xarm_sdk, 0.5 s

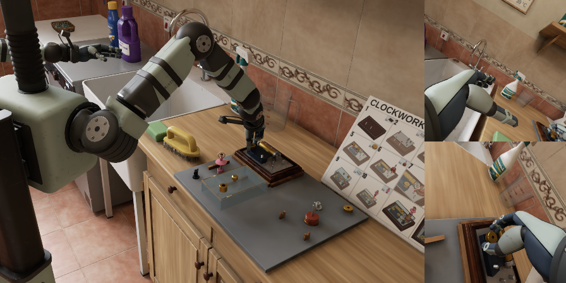R 551 -356 73, 0 0 -100, 99 16 0, 30, tips 13 18 105, 20 61 106, 5 61 105, -9 34 56. L 534 202 271, 19 -97 -15, -98 -19 0, 81, tips 13 10 103, 18 -89 104, 3 -89 105, -11 -90 102. Base. Camera -514 -808 761, 75 42 -51, 50 -86 3
right.set_servo_cartesian([550.9, -355.9, 73.3, 179.9, -0.2, 99.1])
right.set_gripper_position(319)
right.move_thumb(12.9, 18.1, 104.7)
right.move_index(19.5, 61.2, 105.5)
right.move_middle(5.4, 60.7, 104.9)
right.move_ring(-8.5, 33.8, 55.6)
left.set_servo_cartesian([533.9, 201.6, 270.9, 178.3, -81.5, -77.4])
left.set_gripper_position(850)
left.move_thumb(12.6, 10.3, 103.3)
left.move_index(17.8, -89.0, 104.3)
left.move_middle(3.3, -89.5, 105.3)
left.move_ring(-10.6, -90.1, 102.1)
base.move(0.0, 0.0, 0.0)

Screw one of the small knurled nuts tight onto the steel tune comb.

right.set_servo_cartesian([551.4, -357.4, 72.0, 179.9, -0.3, 154.8])
right.set_gripper_position(323)
right.move_thumb(13.3, 18.2, 104.7)
right.move_index(19.6, 61.4, 105.6)
right.move_middle(5.5, 60.9, 105.0)
right.move_ring(-8.5, 33.8, 55.3)
left.set_servo_cartesian([534.3, 201.0, 270.7, 177.8, -81.4, -76.8])
base.move(0.1, -0.1, 0.0)
